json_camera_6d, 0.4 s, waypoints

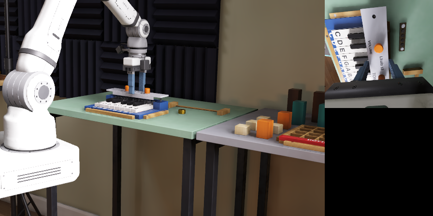R -95 -67 1789, -3 98 18, 56 -13 82, 51. Base. Camera 1119, 3 -98 -18
{"arm": {"position": [-0.095, -0.067, 1.789], "rotation": [-0.829, -0.120, 0.546, 0.559, -0.133, 0.818], "gripper": 0.051}, "base": [0.000, 0.000, 0.000]}

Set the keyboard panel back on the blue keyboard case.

{"arm": {"position": [-0.095, -0.060, 1.791], "rotation": [-0.830, -0.122, 0.545, 0.557, -0.134, 0.819], "gripper": 0.045}, "base": [0.000, 0.000, 0.000]}
